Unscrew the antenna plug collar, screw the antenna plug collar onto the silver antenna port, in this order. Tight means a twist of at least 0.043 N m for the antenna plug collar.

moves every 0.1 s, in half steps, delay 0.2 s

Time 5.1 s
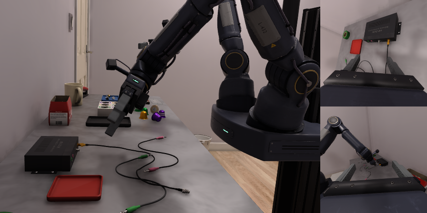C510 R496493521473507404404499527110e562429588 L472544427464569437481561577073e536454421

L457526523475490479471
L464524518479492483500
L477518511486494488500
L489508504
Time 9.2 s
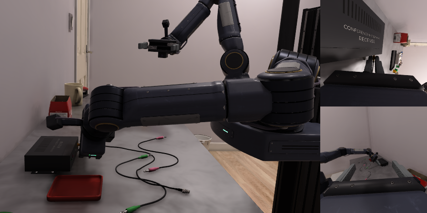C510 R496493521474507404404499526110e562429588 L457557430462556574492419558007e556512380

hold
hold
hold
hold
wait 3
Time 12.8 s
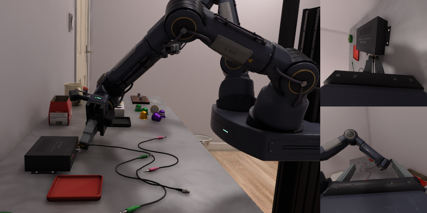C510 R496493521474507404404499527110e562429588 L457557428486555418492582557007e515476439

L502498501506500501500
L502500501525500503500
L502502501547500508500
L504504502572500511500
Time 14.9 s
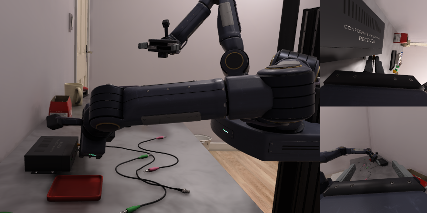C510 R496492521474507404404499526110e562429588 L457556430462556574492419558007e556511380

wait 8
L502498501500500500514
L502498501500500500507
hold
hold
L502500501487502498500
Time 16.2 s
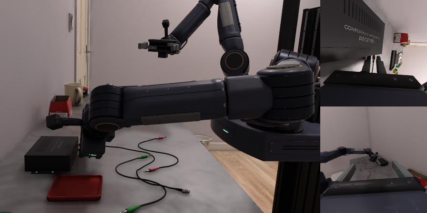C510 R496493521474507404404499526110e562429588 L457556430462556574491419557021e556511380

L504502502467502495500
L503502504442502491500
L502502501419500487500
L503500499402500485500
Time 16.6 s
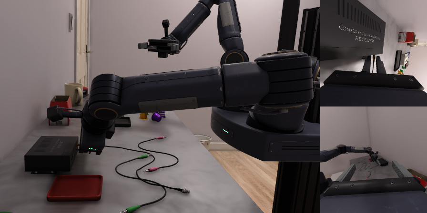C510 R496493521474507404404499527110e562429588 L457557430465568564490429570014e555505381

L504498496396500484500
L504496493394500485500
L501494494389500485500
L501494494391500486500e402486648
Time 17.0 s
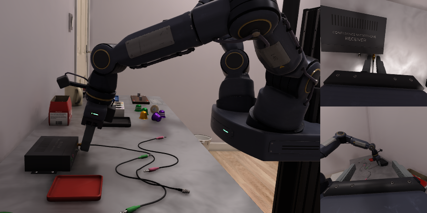C510 R496493521473507404404499527110e562429588 L457558429474597504486493599014e542474396

L500494496397500487500
L501496498414500489500
L502496501433500491500
L504498500454498493500
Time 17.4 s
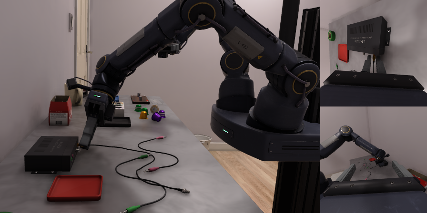C510 R496493521473507404404499527110e562429588 L457557428483575436489563577014e523468426

hold
hold
L503500499500500500500
hold
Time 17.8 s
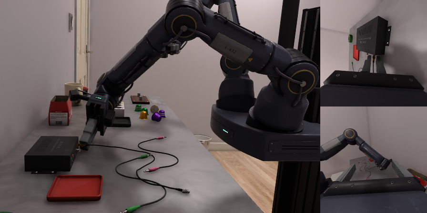C510 R496493521473507404404499527110e562429588 L457556428486556418492582557014e515474440

L502500501500500500486
hold
hold
hold
hold
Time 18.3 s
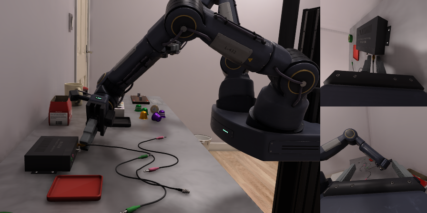C510 R496493521474507404404499527110e562429588 L457557428486555418492582557014e515475441

hold
L503500499513502502500
L502500501533500505500
L502504501559500507500
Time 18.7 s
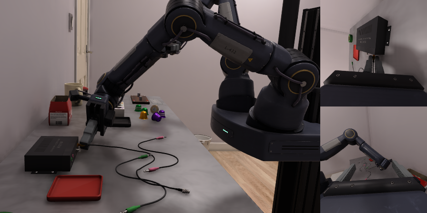C510 R496493521474507404404499527110e562429588 L457557428486555418492582557007e515475441

L502504501581500511500
L504506502598500513500
L504506504603500513500
L504506506605500514500e591550357
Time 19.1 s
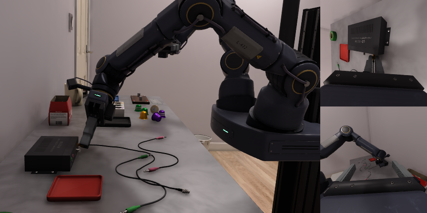C510 R497493521474507404404499526110e562429588 L457557428482583447488552585007e524467424

L504504506605498514500
L504502506603498513500
L504502506596500514500
L504500506581500511500
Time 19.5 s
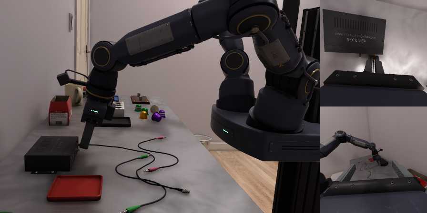C510 R496493521474507404404499526110e562429588 L457557429471594520487476596007e544476394

L504498504564500510500e530636475
L505498503542500505500e518604491
L505500503519500503500
hold
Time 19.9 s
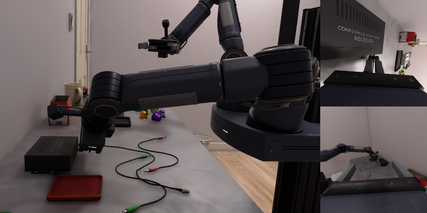C510 R496492521474507404404499526110e562429588 L457557430464562569491424564007e555506381

hold
hold
L502498501500500500500
hold
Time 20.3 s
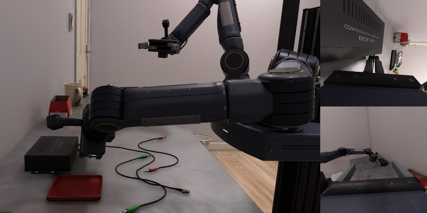C510 R496493521474507404404499526110e562428588 L457556430462556574492419557007e557513380

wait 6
L502498501500500500514
L502498501500500500507
hold
hold
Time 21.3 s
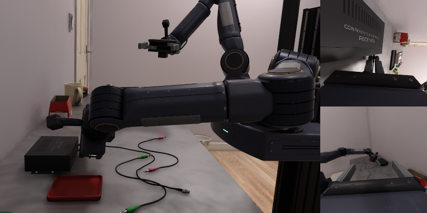C510 R496493521474507404404499527110e562428588 L457556430462556574492418557010e556513380

L502500501494500499500
L502502501476500495500
L504502502453502492500
L504502502426502488500
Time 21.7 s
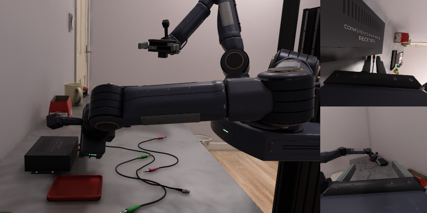C510 R496493521474507404404499527110e561429588 L457557430463559572491421560014e556512380

L503502499407500485500
L502498496398500485500
L503498495395500486500
L503496495391500486500e405420638
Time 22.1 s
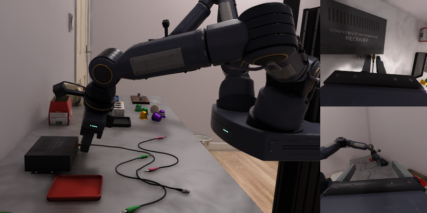C510 R496493521473507404404499527110e562428588 L457558430471591529487466593014e548486387

L502494492394498485500
L501494494398498485500
L501492498406500487500
L502496501425500490500
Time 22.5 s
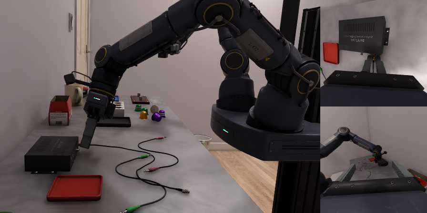C510 R496493521474507404404499527110e562429588 L457557428481587455487543589014e529468414

L502498501445500493500
L504500500469500496500
hold
hold
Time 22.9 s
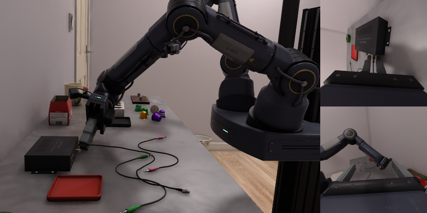C510 R496493521473507404404499527110e562429588 L457557428485557419491581558014e516474437

L503500499
hold
L503500499500500500486
hold
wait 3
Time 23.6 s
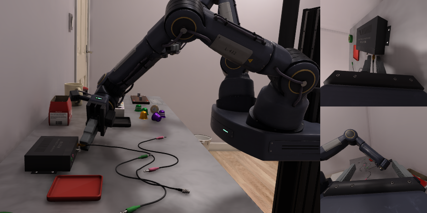C510 R496493521474507404404499527110e562429588 L457557428485555418492582556014e515475439

hold
L502500501506500501500
L502500501525500503500
L502502501548500506500
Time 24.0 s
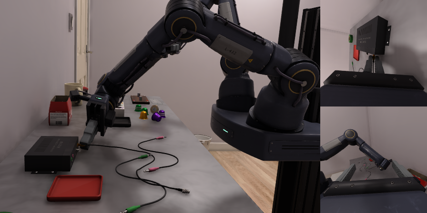C510 R496493521474507404404499526110e562429588 L457557428486555418492582556007e515475439

L502504501575500510500
L504504502592500512500e577474366
L503506504601500512500
L504504506605500514500
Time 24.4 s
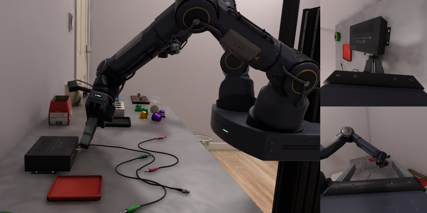C510 R496493521474507404404499526110e562429588 L457557428482579441488558581007e523469425

L504504506605498514500e588578367
L504502506605498514500
L504502506600500514500
L504500506589500513500
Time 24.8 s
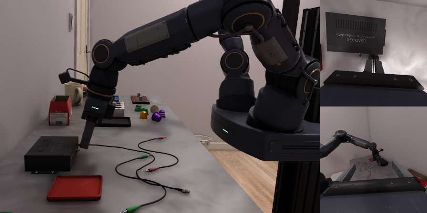C510 R496493521474507404404499526110e562429588 L457557429473595512486484598007e542475395

L504498504571498510500
L504498504553500506500
L505500503526500502500
L505500503509500500500
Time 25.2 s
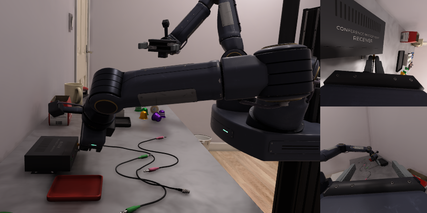C510 R496493521474507404404499526110e562429588 L457557430464565567491426567007e555505381

hold
hold
L502498501500500500500
hold
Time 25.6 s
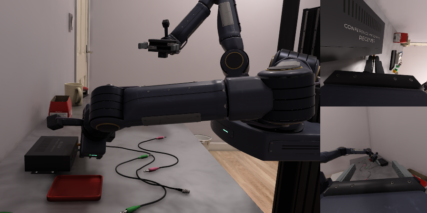C510 R496493521474507404404499526110e562428588 L457556430462556574492419557007e556511380

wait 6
L502498501500500500514
L502498501500500500507
hold
hold
hold
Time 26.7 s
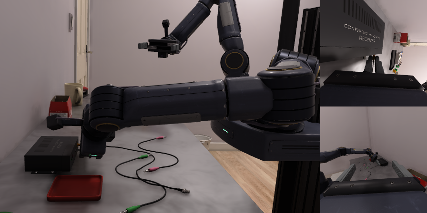C510 R496493521474507404404499527110e562429588 L457556430463556574491419557007e556511380

L502502501484502496500
L502502501461502494500
L504502502436502490500
L503502499415500487500
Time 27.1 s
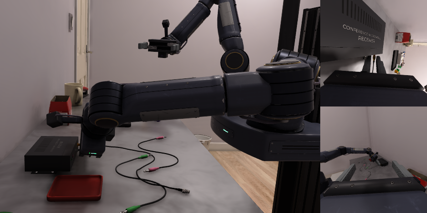C510 R496493521474507404404499527110e562429588 L457557430464562569491424564014e556509380

L503500499400500486500
L503498495395500486500
L504496493392500484500
L501494494392498484500e401450645
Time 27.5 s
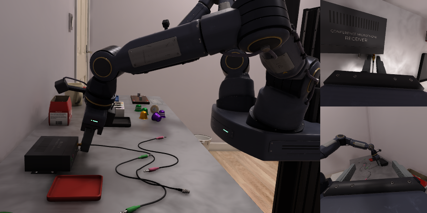C510 R496493521473507404404499527110e562429588 L457558430472594518487477596014e545480391

L501494494395498486500
L500496496402500487500
L503496499414500489500
L504496502434500490500
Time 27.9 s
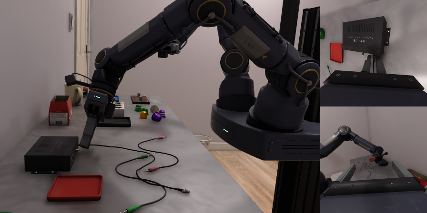C510 R496493521474507404404499526110e561428588 L457557428482583447488552585014e527467419

L504498500459500493500
L503500499
hold
L502500501500500500500
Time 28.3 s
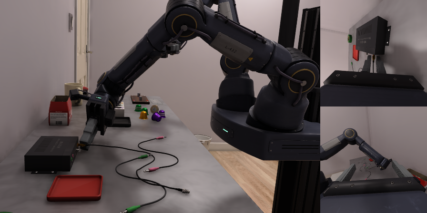C510 R496493521473507404404499527110e561428588 L457557428486556418492582557014e515474440

L502500501500500500486
hold
hold
hold
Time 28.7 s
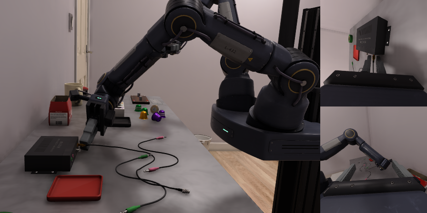C510 R496493521473507404404499527110e561428588 L457557428486555418492582557014e515475440

hold
hold
hold
L503500499517500502500
L503502499538500505500
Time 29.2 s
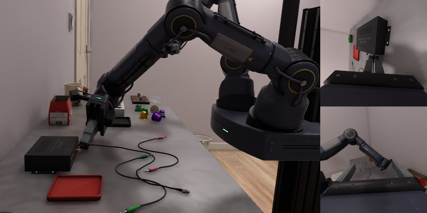C510 R496493521474507404404499527110e561428588 L457557428486555418492582557007e515475440

L504504500564500510500
L504506502586500511500
L505506503599500511500
L504506504605498514500e593520352
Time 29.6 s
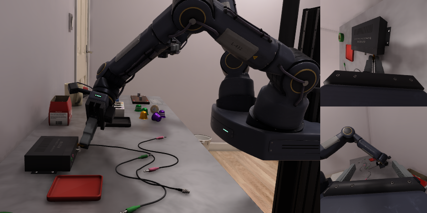C510 R496493521474507404404499526110e561428588 L457557428483574435489564576007e521469429

L505506507605498514500
L505504507605500514500
L505502507603500513500
L505502507597500512500
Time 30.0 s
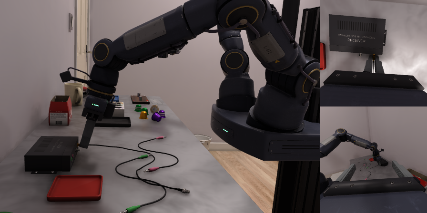C510 R496493521474507404404499526110e561428588 L457557429473596504486492599007e540471399

L506500505578500510500
L506500505561500508500e533626478
L505500503536500504500e514582494
L505500503515500501500
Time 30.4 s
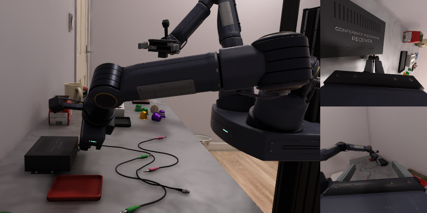C510 R496493521474507404404499526110e562428588 L457557429464568564490429570007e554501381

hold
hold
L502498501500500500500
hold
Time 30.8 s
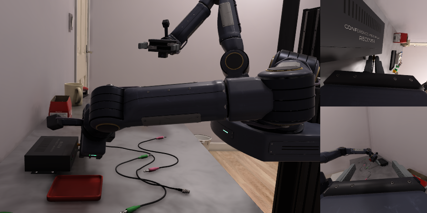C510 R496492521474507404404499526110e562429588 L457556430462556574492418557007e557512380

hold
hold
hold
L502498501500500500514
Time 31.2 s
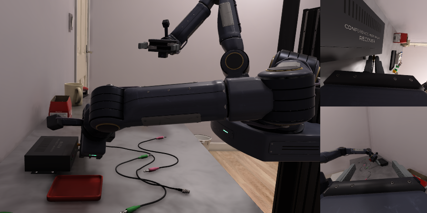C510 R496492521474507404404499526110e562429588 L457556430462556574492418557007e556512380

L502498501500500500507
hold
hold
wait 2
L502500501487502498500
